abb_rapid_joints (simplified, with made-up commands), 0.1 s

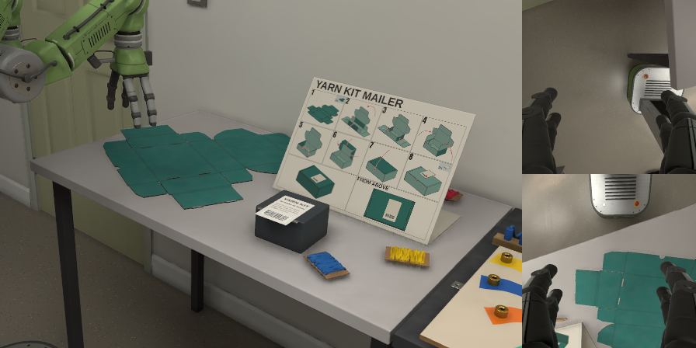R joints -19 -48 96 69 106 163 36, 377 -96 213, 0 0 -100, 0 100 0, 126, tips 18 -74 147, 18 74 147, -18 74 147, -18 -74 147. L joints 54 -42 71 86 115 154 151, 250 432 141, 0 0 -100, 0 -100 0, 126, tips 18 74 147, 18 -74 147, -18 -74 147, -18 74 147. Torso joints 764. Base. Camera -149 -1329 642, 54 74 -40, 82 -57 5
T_ROB_R: MoveAbsJ [-19.2,-47.6,96.3,69.4,106.4,163.2,35.6], v10, fine, tool0;
T_ROB_R: g_MoveTo 126.1;
T_ROB_R: Set_thumb [18.4,-73.8,146.7];
T_ROB_R: Set_index [18.4,73.6,146.7];
T_ROB_R: Set_middle [-18.4,73.6,146.7];
T_ROB_R: Set_ring [-18.4,-73.6,146.7];
T_ROB_L: MoveAbsJ [54.2,-42.4,71.1,86.2,114.9,153.8,150.7], v10, fine, tool0;
T_ROB_L: g_MoveTo 126.1;
T_ROB_L: Set_thumb [18.4,74.0,146.6];
T_ROB_L: Set_index [18.4,-74.1,146.5];
T_ROB_L: Set_middle [-18.4,-74.1,146.5];
T_ROB_L: Set_ring [-18.4,74.1,146.5];
Set_torso [764.3];
Set_base [0.0,0.0,0.0];

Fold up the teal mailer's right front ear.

T_ROB_R: MoveAbsJ [-18.8,-46.8,95.7,69.2,106.7,162.9,35.5], v40, fine, tool0;
T_ROB_R: Set_thumb [18.4,-69.8,146.7];
T_ROB_R: Set_index [18.4,69.6,146.7];
T_ROB_R: Set_middle [-18.4,69.6,146.7];
T_ROB_R: Set_ring [-18.4,-69.6,146.7];
T_ROB_L: MoveAbsJ [53.1,-42.3,71.0,86.2,115.1,153.4,150.1], v50, fine, tool0;
T_ROB_L: g_MoveTo 125.3;
T_ROB_L: Set_thumb [18.4,69.0,146.6];
T_ROB_L: Set_index [18.4,-69.1,146.5];
T_ROB_L: Set_middle [-18.4,-69.1,146.5];
T_ROB_L: Set_ring [-18.4,69.1,146.5];
